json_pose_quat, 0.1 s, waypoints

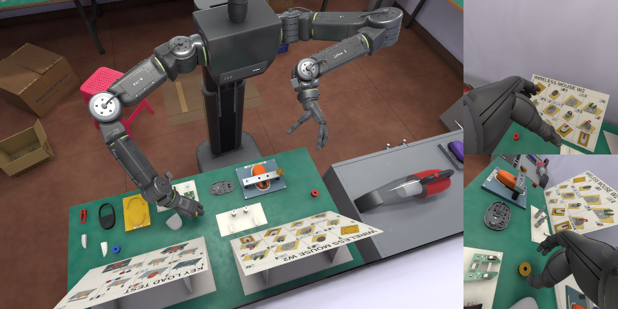R 477 -353 64, 0 0 -100, 59 81 0, 48, tips 12 9 105, 20 69 105, 5 70 105, -8 34 55, -18 33 50. L 502 35 370, 42 -62 -66, -85 -53 -5, 81, tips 13 10 103, 18 -89 104, 3 -89 105, -11 -90 102, -24 -88 86. Base. Camera 823 -335 1028, -46 19 -87, 37 93 0
{"right": {"position": [0.477, -0.353, 0.064], "rotation": [0.002, -0.308, -0.951, -0.002], "gripper": 0.048, "thumb": [0.012, 0.009, 0.105], "index": [0.020, 0.069, 0.105], "middle": [0.005, 0.070, 0.105], "ring": [-0.008, 0.034, 0.055], "little": [-0.018, 0.033, 0.050]}, "left": {"position": [0.502, 0.035, 0.370], "rotation": [0.181, 0.793, -0.450, 0.370], "gripper": 0.081, "thumb": [0.013, 0.010, 0.103], "index": [0.018, -0.089, 0.104], "middle": [0.003, -0.089, 0.105], "ring": [-0.011, -0.090, 0.102], "little": [-0.024, -0.088, 0.086]}, "base": [0.000, 0.000, 0.000]}

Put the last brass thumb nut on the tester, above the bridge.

{"right": {"position": [0.477, -0.353, 0.018], "rotation": [0.002, -0.310, -0.951, 0.003], "index": [0.020, 0.070, 0.105], "ring": [-0.009, 0.034, 0.055], "little": [-0.017, 0.033, 0.050]}, "left": {"position": [0.502, 0.035, 0.371]}}
